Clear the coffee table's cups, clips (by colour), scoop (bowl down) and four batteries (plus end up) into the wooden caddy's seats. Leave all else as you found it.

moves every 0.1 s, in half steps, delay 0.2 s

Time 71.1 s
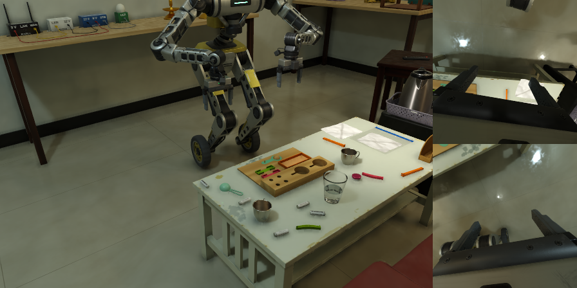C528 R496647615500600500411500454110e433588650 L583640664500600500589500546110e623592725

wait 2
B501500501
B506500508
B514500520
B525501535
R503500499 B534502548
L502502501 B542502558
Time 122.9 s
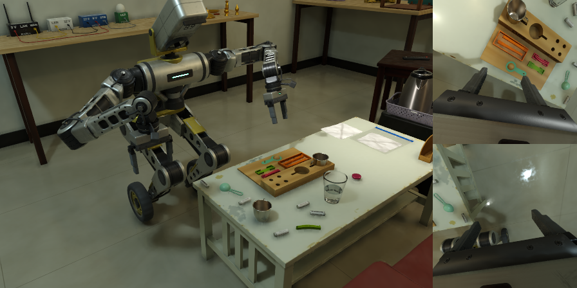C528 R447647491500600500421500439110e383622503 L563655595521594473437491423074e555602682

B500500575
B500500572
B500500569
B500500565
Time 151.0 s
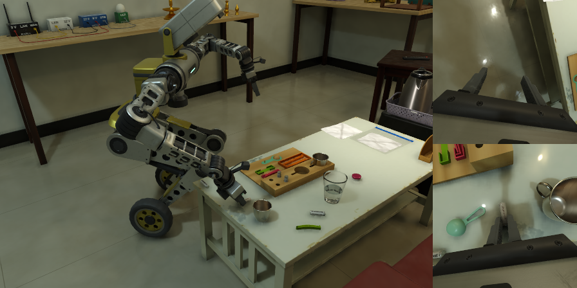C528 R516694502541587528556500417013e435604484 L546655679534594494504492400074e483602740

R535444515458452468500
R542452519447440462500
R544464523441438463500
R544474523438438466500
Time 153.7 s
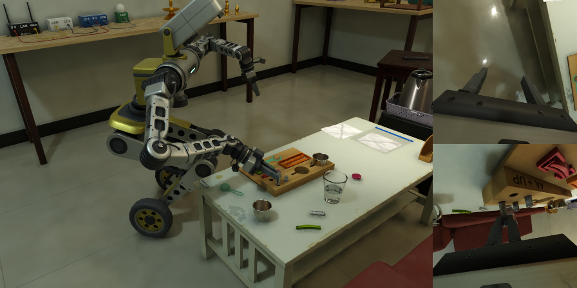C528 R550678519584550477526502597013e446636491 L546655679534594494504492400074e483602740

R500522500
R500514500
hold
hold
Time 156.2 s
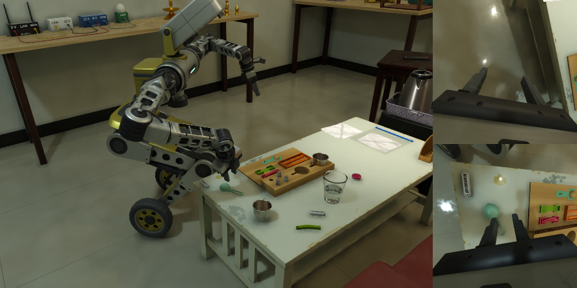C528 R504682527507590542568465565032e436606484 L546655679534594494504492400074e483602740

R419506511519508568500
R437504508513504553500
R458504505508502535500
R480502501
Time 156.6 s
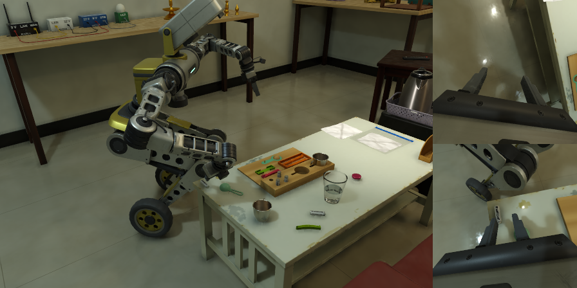C528 R486684530469576558583492555032e438613484 L546655679534594494504492400074e483602740

hold
R500500500
R502502500500500500500
hold
R500500500
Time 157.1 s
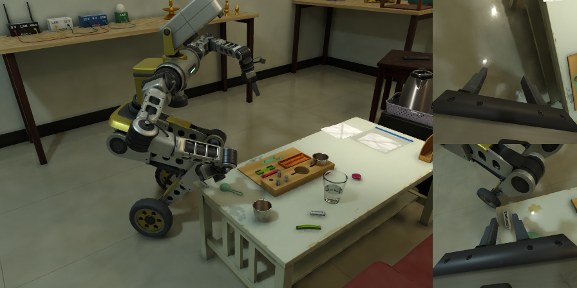C528 R482684531461570560584500554032e439615485 L546655679534594494504492400074e483602740

hold
hold
hold
R500518502
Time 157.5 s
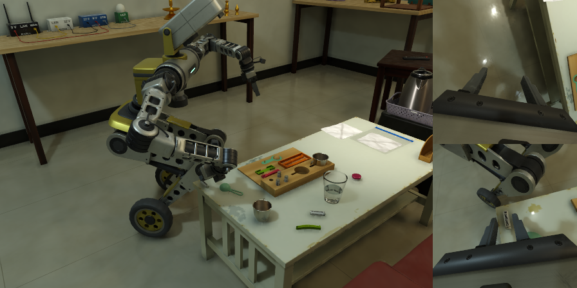C528 R482684531461570560584500554032e439615485 L546655679534594494504492400074e483602740

R500536502
R498544502
R500540500
R500526500
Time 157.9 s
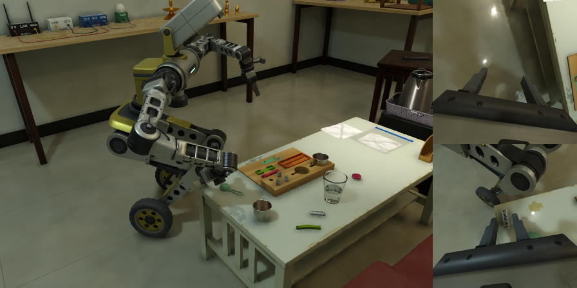C528 R483689531461570560584500554032e440618485 L546655679534594494504492400074e483602740

hold
hold
R500498500498500500476
hold
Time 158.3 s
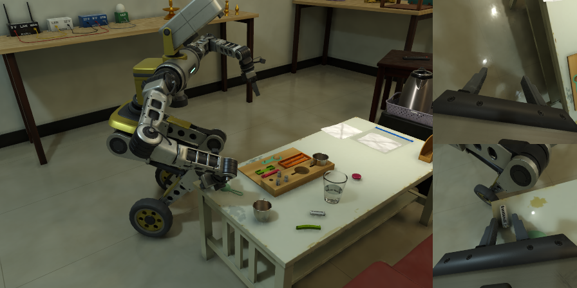C528 R482694531461570560584500554032e441621486 L546655679534594494504492400074e483602740

hold
R500500500
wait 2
R502480500502500498500
R508456501501498492500
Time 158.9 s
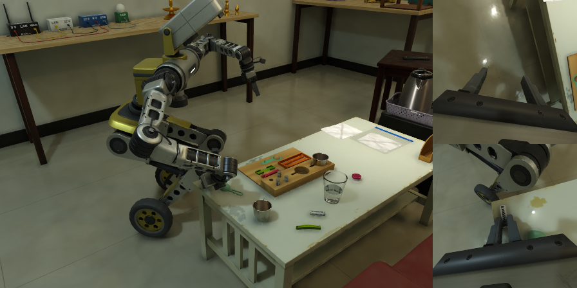C528 R482693531461571559584501554013e441621486 L546655679534594494504492400074e483602740

R534438498499492470500
R562434498499486447500
R581444497497480432500
R589462497492474424500
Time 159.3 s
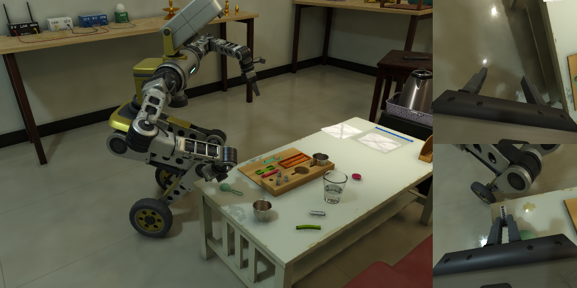C528 R487684531470576557581488558013e439615485 L546655679534594494504492400074e483602740

R593476497485472423500
R594484495479472424500
R594488493473470425500
R592490493468470428500
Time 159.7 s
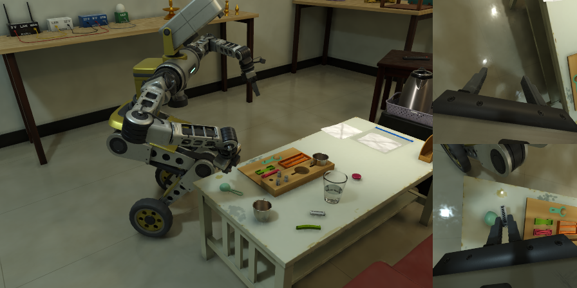C528 R506676530505587548552457573013e437608484 L546655679534594494504492400074e483602740

R592494493462470431500
R592498493457472436500
R592502493451474439500
R588504492448476444500
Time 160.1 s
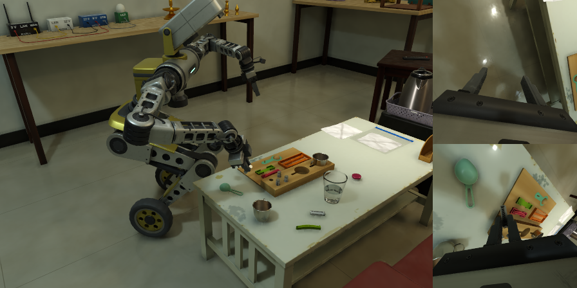C528 R526674528541586532511461592013e438609484 L546655679534594494504492400074e483602740

R570512493456482455500
R548516494467488469500
R524512496481494485500
R508506499
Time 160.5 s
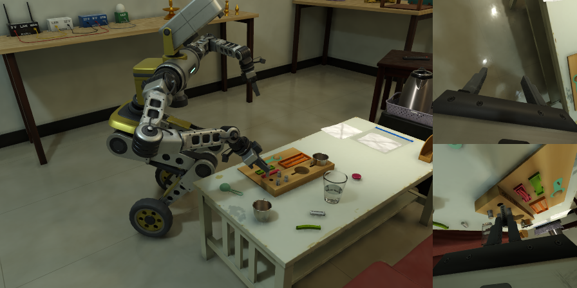C528 R542676527567573514486494599013e443621486 L546655679534594494504492400074e483602740

hold
hold
hold
hold
hold
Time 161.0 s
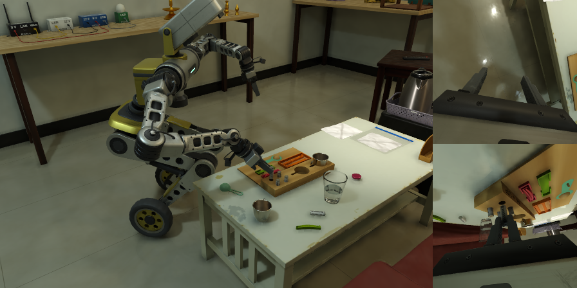C528 R544677527570571511484500599013e444624487 L546655679534594494504492400074e483602740

R500510500500502498500
R498520498
R498526498
R500528500
R500528500
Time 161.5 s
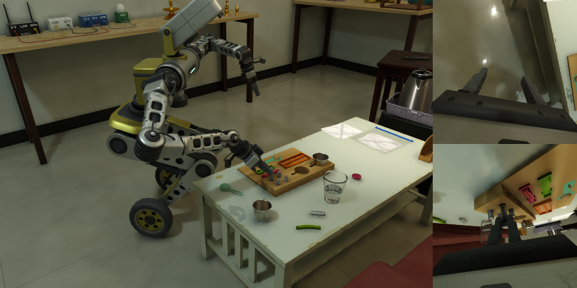C528 R544679527570570510485500599013e443625487 L546655679534594494504492400074e483602740

R500524500
R500514500
hold
hold
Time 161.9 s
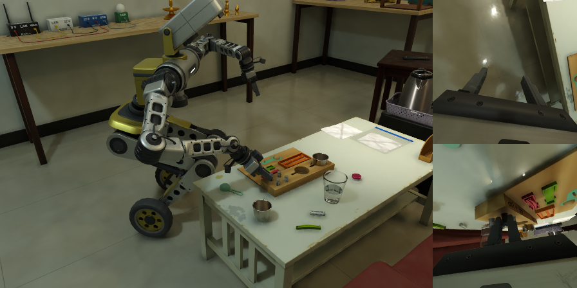C528 R544684527570570510485500599013e444628488 L546655679534594494504492400074e483602740

R500498500500500500510
R500498500500500500508
R500496500
R500482500
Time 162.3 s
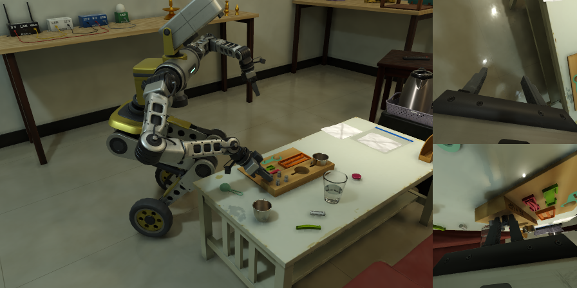C528 R544685527570570510485501599023e444628488 L546655679534594494504492400074e483602740

R496466499500502502500
R475464498506510513500
R451472500513518528500
R427492500517530542500
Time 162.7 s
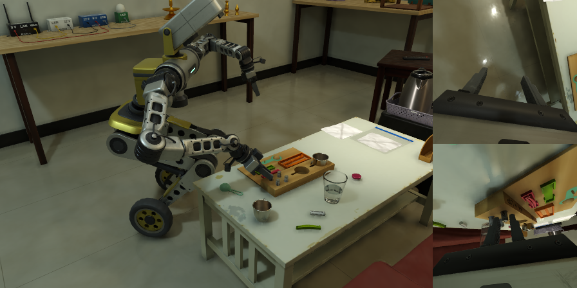C528 R544681527570571510486500599021e443626487 L546655679534594494504492400074e483602740

R409512501519538552540
R401524500517544556540
R399526501513546557540
R398526499507548556511
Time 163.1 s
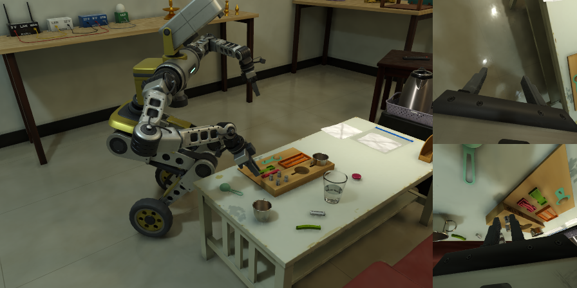C528 R529679527550586507508488599021e442619485 L546655679534594494504492400074e483602740

R402524498503546552500
R421520499499538543500
R443516501499528531500
R472510501499516516500
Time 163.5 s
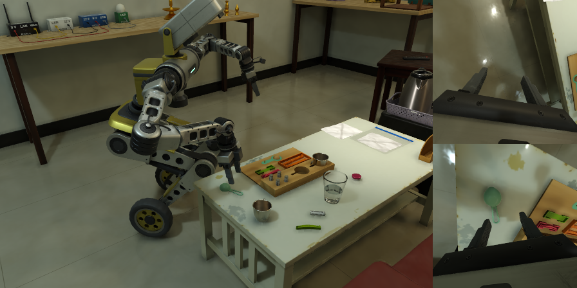C528 R511683527519598502541490591062e442618485 L546655679534594494504492400074e483602740

R490504500
hold
hold
hold
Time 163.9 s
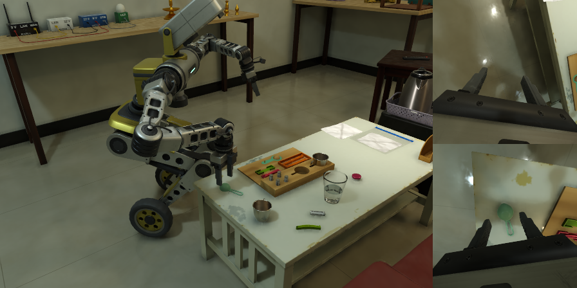C528 R501686527500600500557500582062e442620486 L546655679534594494504492400074e483602740

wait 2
R502518502
R503538504
R500546502500498502500
R500542502
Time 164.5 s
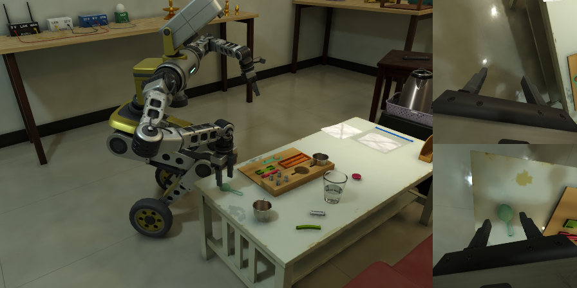C528 R501689527500600500557500582062e442621486 L546655679534594494504492400074e483602740

R500526500
hold
hold
R500500500500500500475
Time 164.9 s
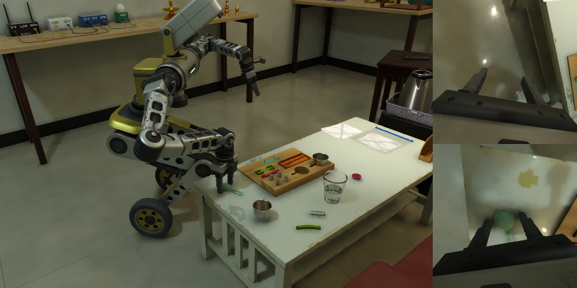C528 R501696527499600500556500583062e443625487 L546655679534594494504492400074e483602740

hold
hold
hold
hold
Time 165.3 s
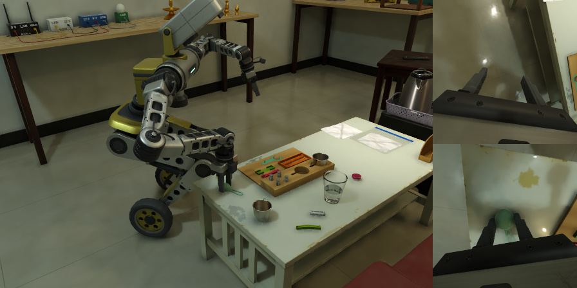C528 R501696527500600500556500583040e443625487 L546655679534594494504492400074e483602740

hold
R503482504500504500500
R510464511500512500500
R533458531500534500500
R559464553500558500500
R578474568500574500500
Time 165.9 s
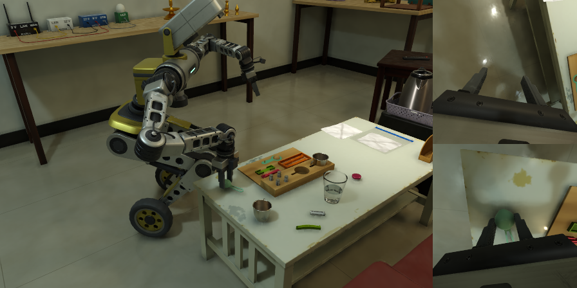C528 R503691528500600500562500579040e444625487 L546655679534594494504492400074e483602740

R585484575500582500500
R586492579500586500500e604562568
R586496581500588500500e607526561
R586498579500588498500e603510562
